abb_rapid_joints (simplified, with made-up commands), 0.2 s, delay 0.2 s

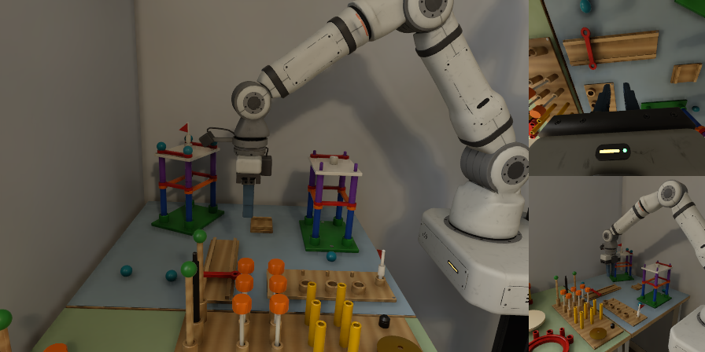R joints -11 32 94 0 54 10, 616 104 131, 0 -1 -100, 2 -100 1, 23. Torso joints 404. Camera 585 856 433, 0 -96 -29, -100 -1 4
MoveAbsJ [-10.7,32.3,94.1,-0.3,53.8,9.7], v10, fine, tool0;
g_MoveTo 22.7;
Set_torso [403.8];

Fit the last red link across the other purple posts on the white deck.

MoveAbsJ [-15.0,44.8,81.7,-0.1,53.3,13.9], v300, fine, tool0;
